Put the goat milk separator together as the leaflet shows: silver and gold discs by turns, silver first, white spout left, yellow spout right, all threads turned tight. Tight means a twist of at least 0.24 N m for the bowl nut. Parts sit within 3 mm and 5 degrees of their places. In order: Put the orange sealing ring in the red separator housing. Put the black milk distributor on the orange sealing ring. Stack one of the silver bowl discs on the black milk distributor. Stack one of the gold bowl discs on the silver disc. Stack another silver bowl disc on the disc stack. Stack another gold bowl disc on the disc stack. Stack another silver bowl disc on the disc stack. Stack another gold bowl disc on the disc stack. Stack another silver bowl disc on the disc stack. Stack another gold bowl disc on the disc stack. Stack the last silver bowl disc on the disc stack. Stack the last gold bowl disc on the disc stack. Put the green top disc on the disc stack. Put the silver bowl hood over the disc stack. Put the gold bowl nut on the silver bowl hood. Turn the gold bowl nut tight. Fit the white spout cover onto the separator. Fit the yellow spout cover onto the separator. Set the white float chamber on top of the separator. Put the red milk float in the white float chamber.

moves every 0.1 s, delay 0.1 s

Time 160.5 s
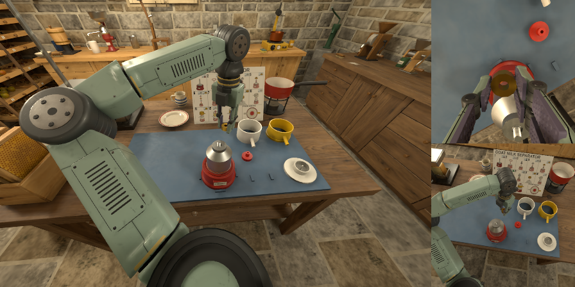C545 R513578354500600500588500452029e442538303 E495545

R494484474500481500500e491489480
R492490471500481500500e487501484
R491496469499481500500e485504483
R491500470499483500500
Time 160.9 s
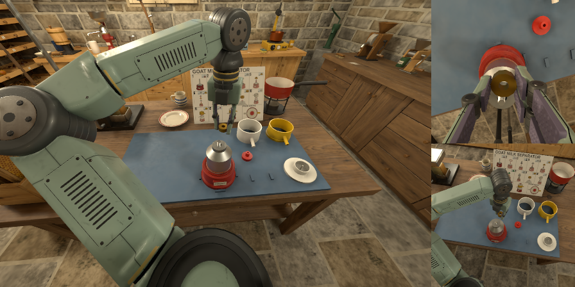C545 R510572343500600501598501478029e438534295 E495545

R494501476499487500500
R496501484499491500500
R498501493
hold
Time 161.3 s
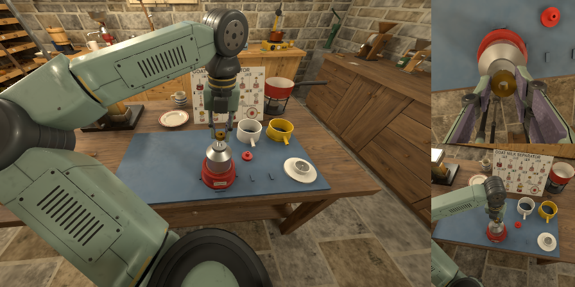C545 R507572334500600500600500495029e434534288 E495545

R500500500500500500500
hold
hold
R499504500
R498508500
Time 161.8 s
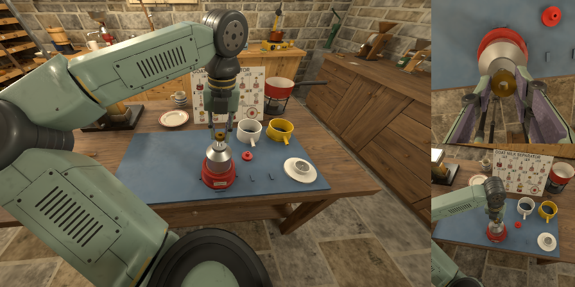C545 R507572334500600500600500495029e434534287 E495545

R498511500501500499500
R499511500
R500509500
R501507500
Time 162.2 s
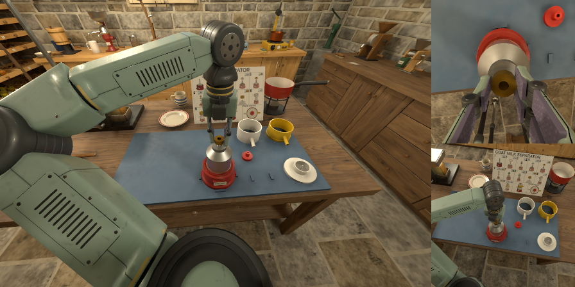C545 R507576334500600501600500495029e432536287 E495545

R501504500
R500501501500500500500
hold
hold
R501501501500511500500
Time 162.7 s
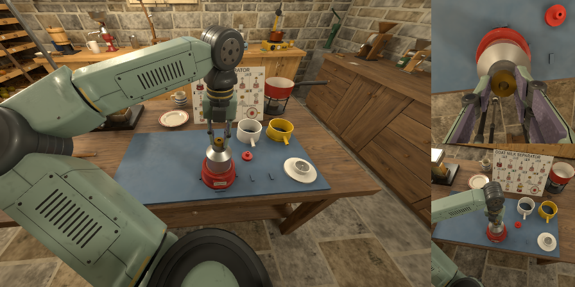C545 R506578334500600500600500495029e432536287 E495545

R501501501500523500500
R501501501500538500500
R501501501500548500500
R501501501500554500500e499518513
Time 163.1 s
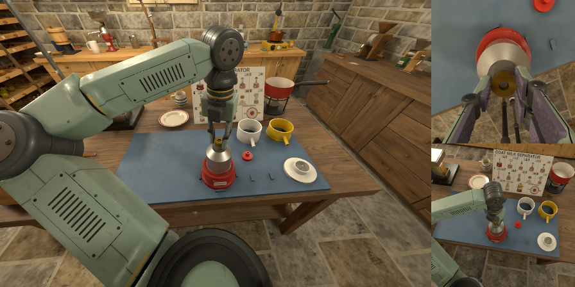C545 R507578334500600500591500459029e431541290 E495545

R501501501500555500500e500505504
R501501500500556500500e500500500
R501501500500554500500e500501501
R501501500500555500500e500501501
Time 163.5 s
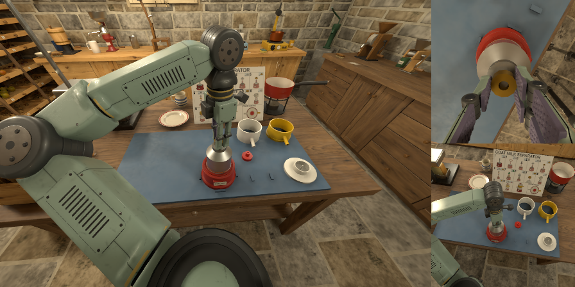C545 R507578334500600500538500407029e431545293 E495545

R501501500500555500500e500501501
R501500500500555500500e500500500
R500500500500556500500e500498498
R500500500500555500500e500500500
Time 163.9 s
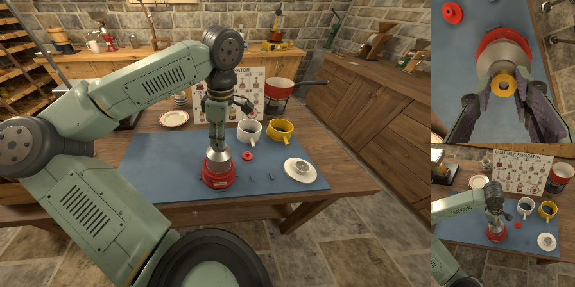C545 R507578334500600500463500407029e431545294 E495545

R500500499500555500500e500501501
R500500499500553500500e500499499
R500500499500555500500e500496497
R500500500500554500500e499502501
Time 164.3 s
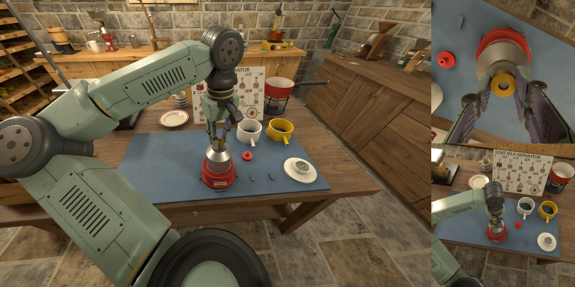C545 R507578334500600500409500459029e431545293 E495545

R500500500500554500500e499502501
R499500500500553500500e499500499
R499500500501553500500e499503500
R499500500501544500500
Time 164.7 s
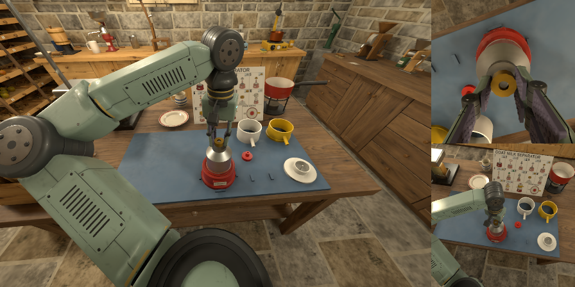C545 R507578334500600500406500534029e431545294 E495545

R499500500500532500500
R499500500500517500500
hold
R499500500500501500500
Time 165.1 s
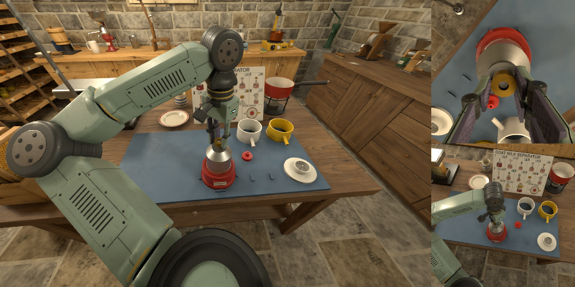C545 R507578334501600500426500567029e431550296 E495545

hold
hold
R499500500500499500516
hold
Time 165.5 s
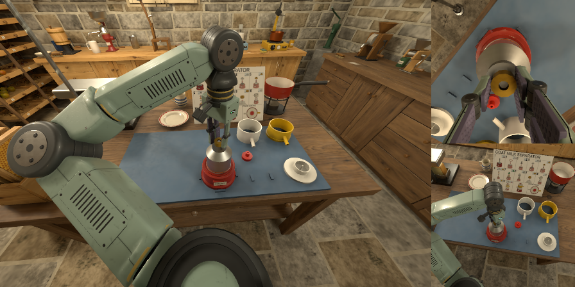C545 R507578334501600500427500568029e431550297 E495545

R499499500
Re500496498
hold
hold
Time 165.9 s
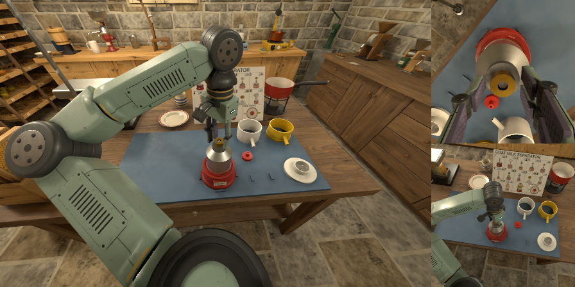C545 R507578334500600500426500567045e431550296 E495545

R500500500500498500500
R500500500500489500500
R500500500500478500500
R500500500500463500500
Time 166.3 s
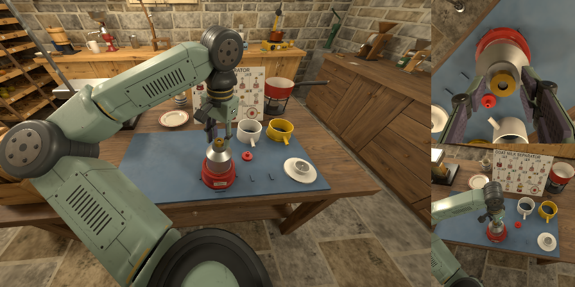C545 R507578334500600500420500560045e431549295 E495545

R500500500500452500500e502471480
R500500500500446500500
R500500500500444500500e502481485
R500500500500446499500e500496496
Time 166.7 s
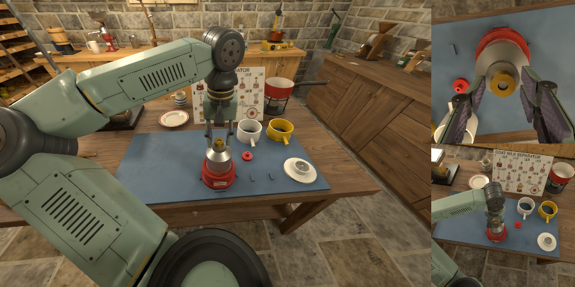C545 R507578334500600500400500496045e432538288 E495545

R500500501500445499500e499500499
R500500500500445500500e500499499
R500500500500445500500e500502501
R500500500500445500500e499503501
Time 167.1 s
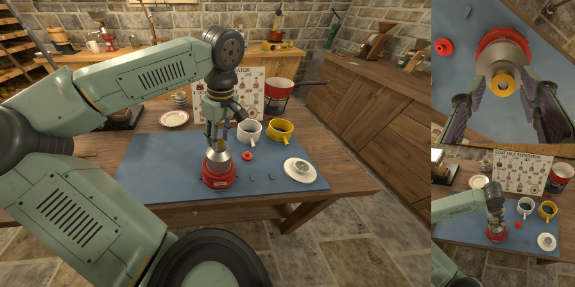C545 R507578334500600500432500427045e432536287 E495545

R500500500500445499500e499501500
R500500500500445500500e500499499
R500500500500445500500e500501501
R500500500500446500500e499503502
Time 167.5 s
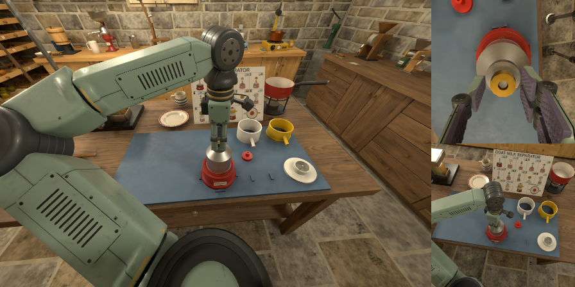C545 R507578334500600500503500400045e432537287 E495545

R500500500500444500500e500497498
R500500500500444500500e500496497
R500500500500444500500e500498498
R500500500500446500500e500500499
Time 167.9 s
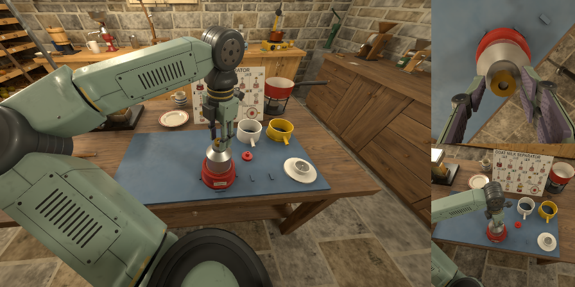C545 R507578334500600500573500431045e432536287 E495545

R500500500500445500500e500500499
R500500500500444500500e499502501
R500500500500444500500e499503502
R500500500500444500500e499500500
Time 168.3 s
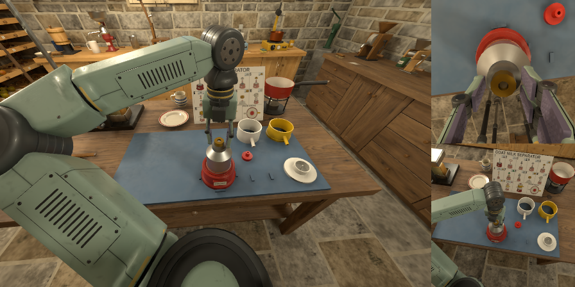C545 R507578334500600500600500503045e432536287 E495545

R500500500500445500500e500499499
R500500500500446500500e499501500
R500500500500445500500e499503501
R500500500500444500500e500500500
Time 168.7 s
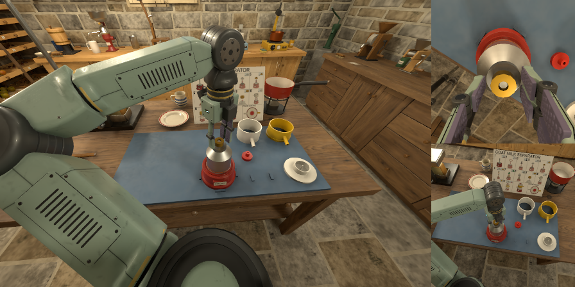C545 R507578334500600500570500572045e432536287 E495545

R500500500500446500500e500499499
R500500500500455500500e501494496
R500500500500467500500
R500500500500482500500
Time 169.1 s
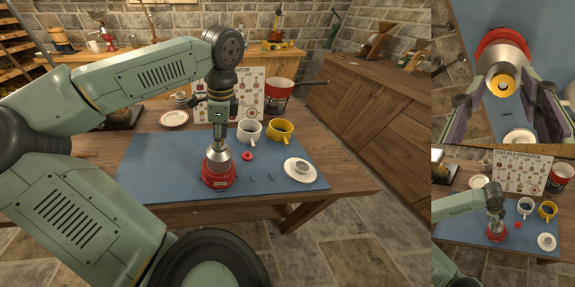C545 R507578334500600500508500600045e432536286 E495545

hold
hold
R500500500500500500460
R500500500500500500460
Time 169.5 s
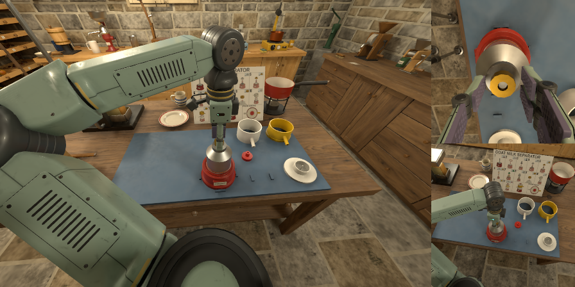C545 R507578334500600500497500600045e433533284 E495545

R500500500500500500460
R500500500500501500460
hold
hold
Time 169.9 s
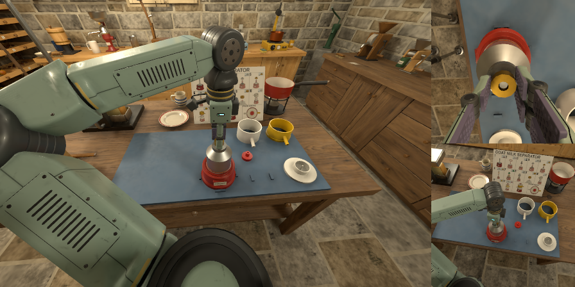C545 R507578334500600500498500600030e433533285 E495545

hold
hold
R500499501500501500500
R500499501500511500500
